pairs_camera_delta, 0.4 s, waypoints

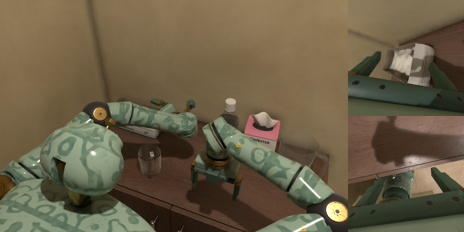R 117 210 876, 2 78 63, 91 24 -33, 110. L -52 -9 1190, -43 -21 88, 44 80 40, 110. Camera 835, -2 -78 -63

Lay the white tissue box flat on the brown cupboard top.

R: position x=+0 y=+0 z=+0 rotation rx=-0.2 ry=-0.1 rz=+0.2 | L: position x=+9 y=-57 z=-65 rotation rx=-0.6 ry=+0.3 rz=+0.1
